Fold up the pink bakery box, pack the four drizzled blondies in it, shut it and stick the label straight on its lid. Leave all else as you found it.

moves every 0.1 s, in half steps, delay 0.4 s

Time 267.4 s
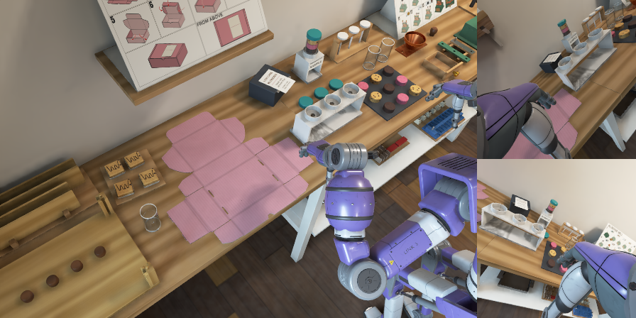C554 R657731457500600500462500592096t515488623i521606624m504606625r487607622e726682480 L564753418500600500538500408096t515512623i521394624m504394625r487393622e579745334

hold
R500496500 L500496500
R500488500e495502505 L500488500e499496504
R500476500e492498510 L500476500e499490508
R500466500e491488508 L500464500e499480508
R500454498e494476503 L500454500e499468506
R500446498502500500500e496468499 L500446500502500500500e495460507
R500444500e499466496 L500446500e493460507
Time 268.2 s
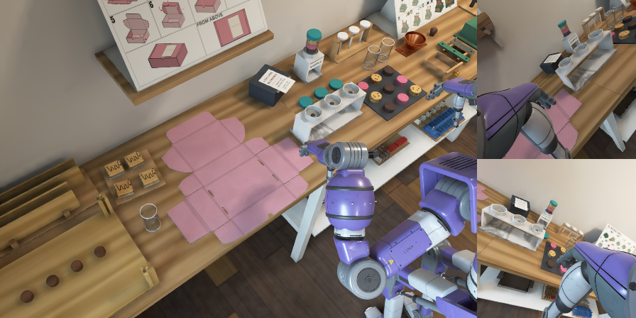C554 R657729457500600500462500592096t515488623i521606624m504606625r487607622e726682480 L564751418500600500538500408096t515512623i521394624m504394625r487393622e578744334

R500454500e502470498 L500454500e495464507
R502460500e502470498 L500458500e499464504
R500458500500500502500e504466497 L500458500500500502500e500462502
R500454498e505460495 L500454500e500458500
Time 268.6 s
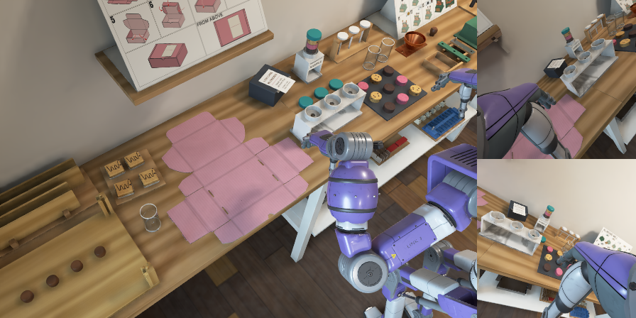C554 R657718457500600501462499592096t515488623i521606624m504606625r487607622e725677481 L564740418500600501538501408096t515512623i521394624m504394625r487393622e578738336

R500454498e505460493 L502454500e500456500
R500456500e505460493 L500454498e500456500
R500454500502500500500e506458491 L500454498e502456498
R502458500e506458491 L500458500e502458498
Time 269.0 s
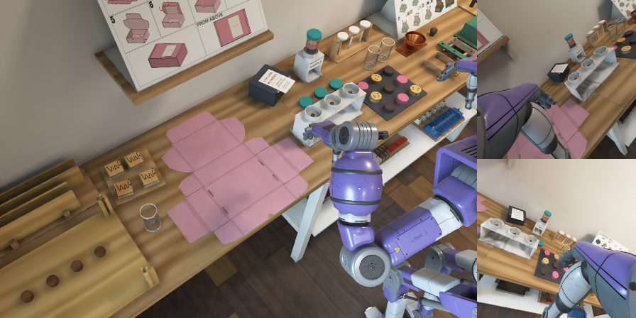C554 R657708456499600501462499592096t515488623i521606624m504606625r487607622e725670480 L564730418500600501538502408096t515512623i521394624m504394625r487393622e577730337

R502456498e510456488 L500456500e501454496
R500454498e512456486 L500454500e501452496
R500456500e511458484 L500456500e503452495
R500458500e513460483 L500456500e503452493
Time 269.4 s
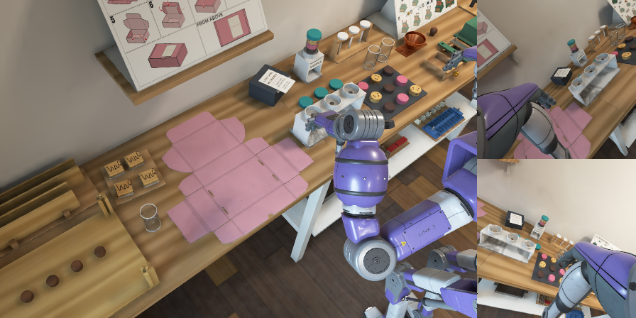C554 R657698456499600502462498592096t515488623i521606624m504606625r487607622e726661478 L564720418500600502538502408096t515512623i521394624m504394625r487393622e577720337

R500462502e517460481 L500460500e504450491
R500468502498500500500e518464478 L500468500e506452487
R498482502e515478481 L500484502e504464489
R499496504498500498500e506496491 L500496502498500498500e502482498
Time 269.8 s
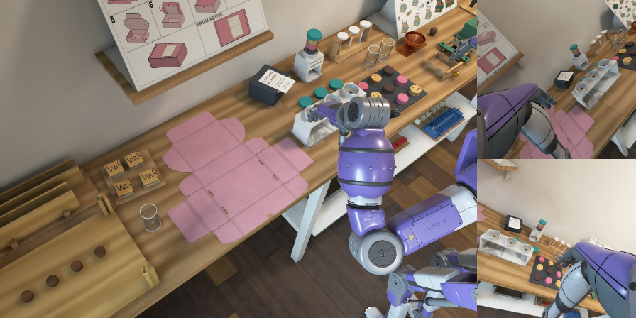C554 R657689456499600502462498592096t515488623i521606624m504606625r487607622e728652475 L564711418500600502538502408096t515512623i521394624m504394625r487393622e577710337

R499504504 L498504502
hold
hold
hold
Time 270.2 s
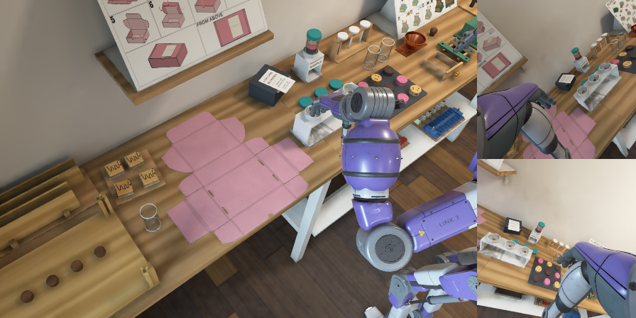C554 R657683456500600501462499592096t515488623i521606624m504606625r487607622e732645471 L564705418500600501538501408096t515512623i521394624m504394625r487393622e578700334

hold
hold
B500503501
B500506502
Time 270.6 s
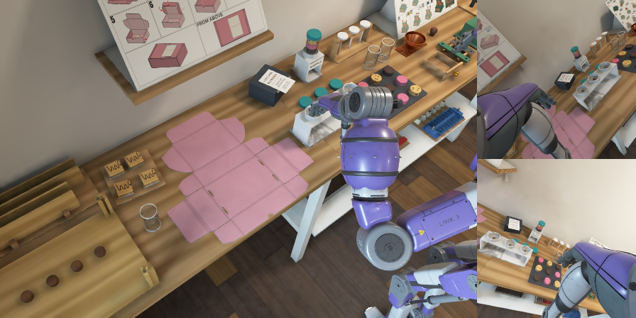C554 R657684457500600500462500592096t515488623i521606624m504606625r487607622e732645471 L564706418500600500538500408096t515512623i521394624m504394625r487393622e578700335

L498498498500500500500 B499509503
R496498499500500500500 B499511503
B499514504
B499517505
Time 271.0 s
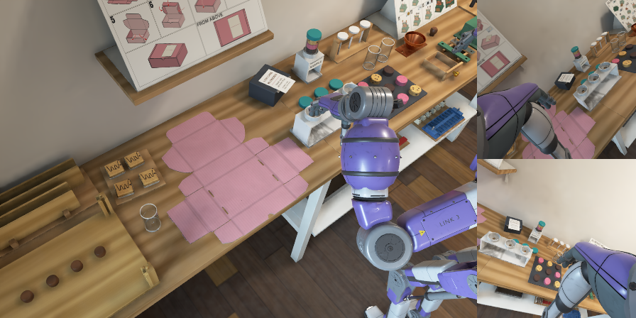C554 R657684457500600500462500592096t515488623i521606624m504606625r487607622e731645471 L563706418500600500539500408096t515512623i521394624m504394625r487393622e578700334

R500500500 B498520506
B498522507
B498525508
B498527508
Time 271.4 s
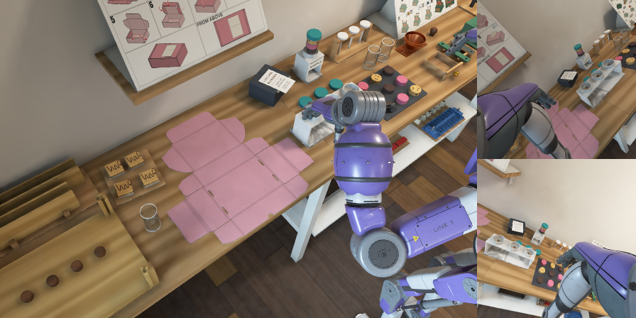C554 R651684454500600500461500592096t515488623i521606624m504606625r487607622e726645469 L558706414500600500540500408096t515512623i521394624m504394625r487393622e574699331

B498529509
B498531510
B497532510
B497534510
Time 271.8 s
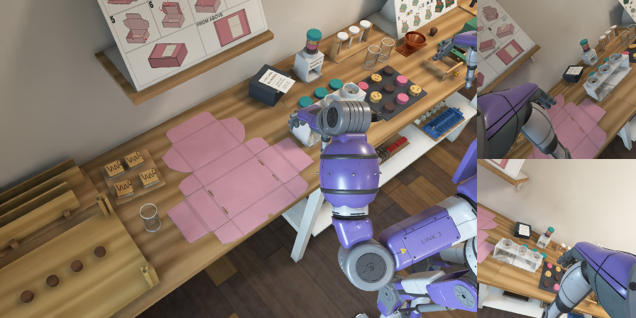C554 R640684448500600500459500591096t515488623i521606624m504606625r487607622e716645465 L548706407500600500542500409096t515512623i521394624m504394625r487393622e567699324

B497536511
B497537512
B497539512
B497538512
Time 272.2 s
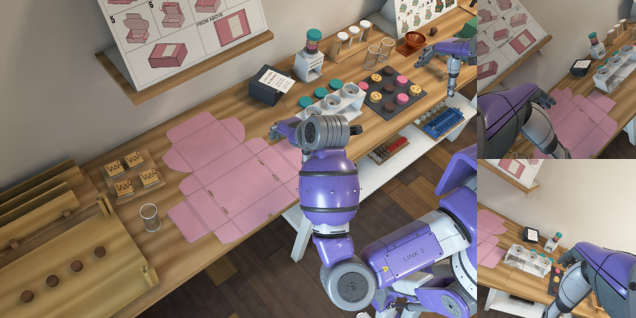C554 R626684441500600500456500590096t515488623i521606624m504606625r487607622e702645460 L535706396500600500544500410096t515512623i521394624m504394625r487393622e556699315

B497539512
B497540512
B497541512
B497540512
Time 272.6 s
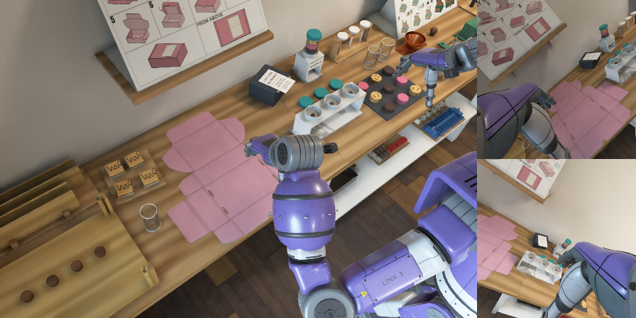C554 R609684431500600500453500588096t515488623i521606624m504606625r487607622e685645453 L520706383500600500547500412096t515512623i521394624m504394625r487393622e544699303

B496540513
B496539513
B497539512
B497539512
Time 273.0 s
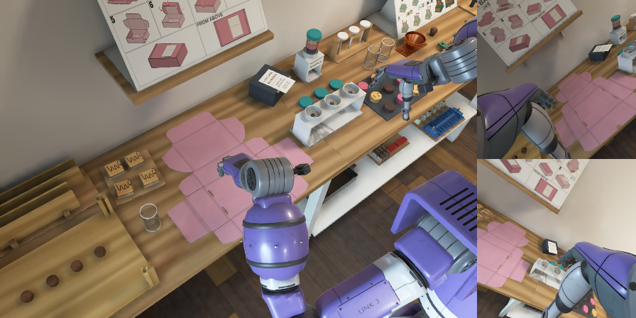C554 R592684420500600500450500586096t515488623i521606624m504606625r487607622e667645445 L505706369500600500550500414096t515512623i521394624m504394625r487393622e532699290

R498500500 B497537511
B497536511
B497534511
B497533510
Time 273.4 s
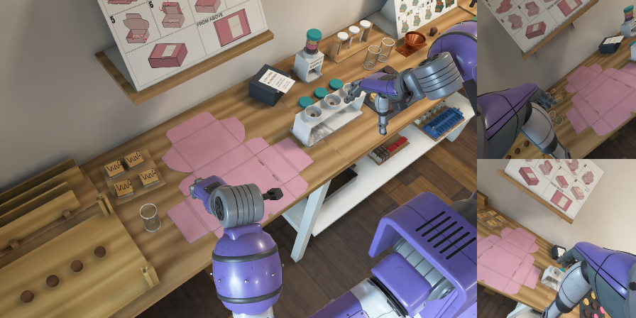C554 R576684408500600500447500585096t515488623i521606624m504606625r487607622e649645436 L490705354500600500554500416096t515512623i521394624m504394625r487393622e520699276

B498530509
B498529509
B498527509
B498524507
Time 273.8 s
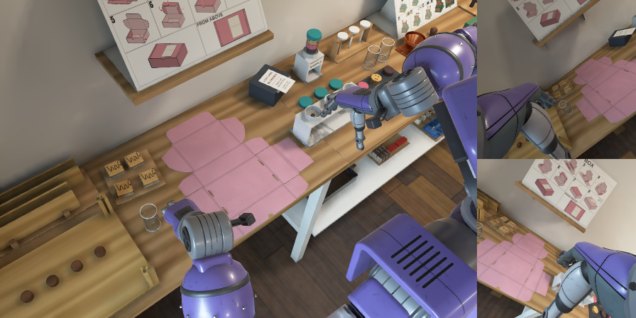C554 R561684397500600500444500583096t515488623i521606624m504606625r487607622e633645427 L478706340500600500556500417096t515512623i521394624m504394625r487393622e510699263

B498522507
B499519506
B499516505
B499513504
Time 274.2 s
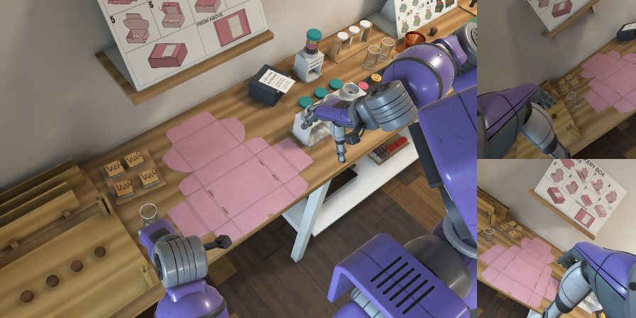C554 R549684388500600500442500581096t515488623i521606624m504606625r487607622e621645419 L468706329500600500559500419096t515512623i521394624m504394625r487393622e502699252

B499511503
B499509503
B500506502
hold
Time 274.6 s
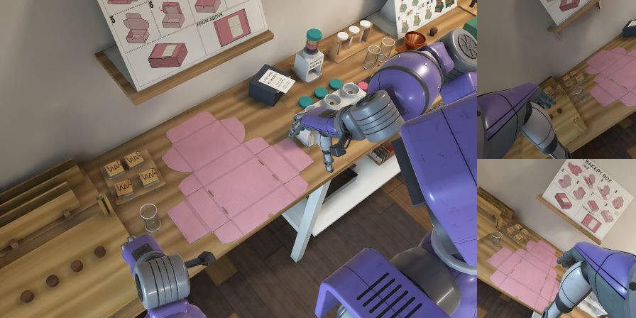C554 R542684382500600500440500580096t515488623i521606624m504606625r487607622e612645414 L461706322500600500560500420096t515512623i521394624m504394625r487393622e496699245

hold
hold
hold
hold
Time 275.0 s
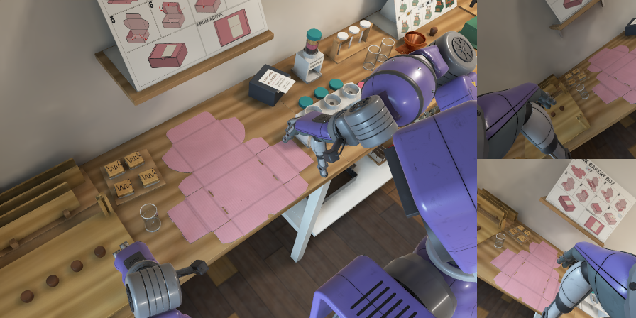C554 R539684379500600500440500580096t515488623i521606624m504606625r487607622e608645412 L459706318500600500560500420096t515512623i521394624m504394625r487393622e494699241

hold
L500500500
hold
hold
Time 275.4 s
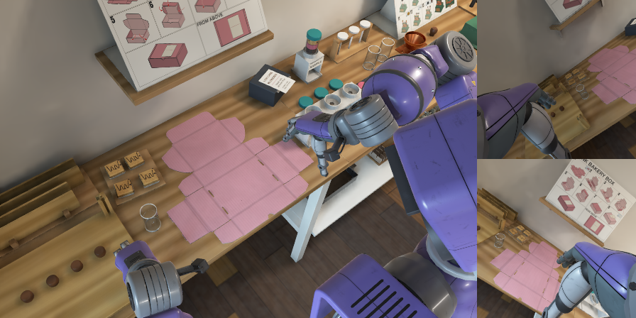C554 R540684379500600500440500580096t515488623i521606624m504606625r487607622e608645412 L459705319500600500560500420096t515512623i521394624m504394625r487393622e494699241

hold
E495501
E476504
E445509
E411514
E382519
E364522
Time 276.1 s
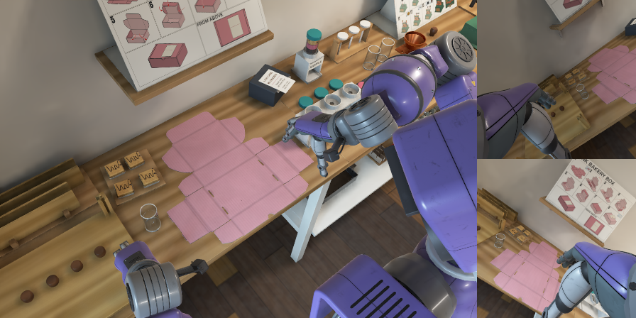C554 R539684379500600500440500580096t515488623i521606624m504606625r487607622e608645412 L459706319500600500560500420096t515512623i521394624m504394625r487393622e494699241

E360523
E371521
E396517
E432511
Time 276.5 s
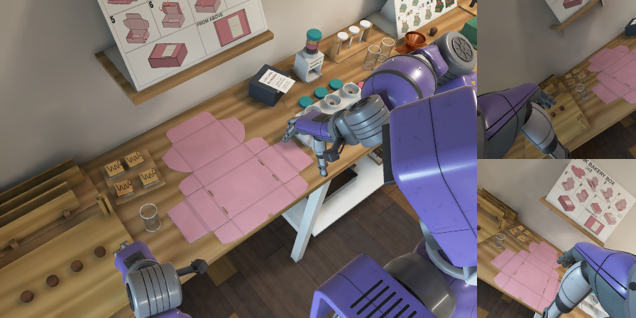C554 R539684379500600500440500580096t515488623i521606624m504606625r487607622e608645412 L459706319500600500560500420096t515512623i521394624m504394625r487393622e494699241

hold
hold
hold
hold
